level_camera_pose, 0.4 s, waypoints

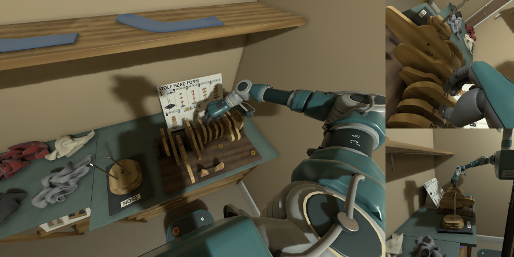R 94 523 434, -19 97 14, -93 -13 -34, 23, tips 15 28 124, 24 66 126, 6 66 125, -10 40 67, -22 39 59. Base. Head -20 53. Camera 719, 0 80 59, 100 0 0
R524631359481597514407487466023t500500500i500500500m500500500r500500500l500500500 B500500500 E500500

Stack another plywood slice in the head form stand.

R524631358481597514407487466023 B500466500
